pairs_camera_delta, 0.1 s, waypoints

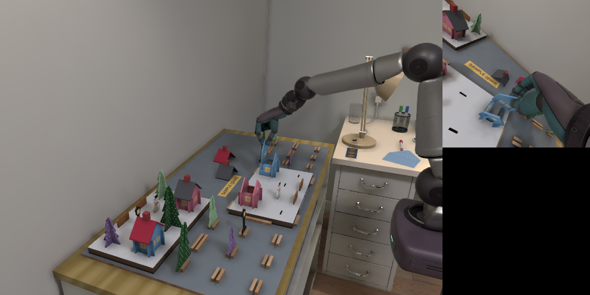R 157 -22 1272, -4 90 43, -94 -18 28, 0, tips 15 39 124, 24 54 125, 6 52 126, -10 43 56, -22 42 51. Base. Camera 631, 0 -92 -39

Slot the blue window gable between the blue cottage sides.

position x=+0 y=+10 z=+4 rotation rx=+0.1 ry=+0.1 rz=+0.1 thumb thumb_x=+0 thumb_y=+16 thumb_z=-6 index index_x=-2 index_y=-7 index_z=-2 middle middle_x=+0 middle_y=-9 middle_z=-5 ring ring_x=+0 ring_y=+0 ring_z=+0 little little_x=+0 little_y=+0 little_z=+0 | base forward=+0 left=+0 turn_left=+0.0
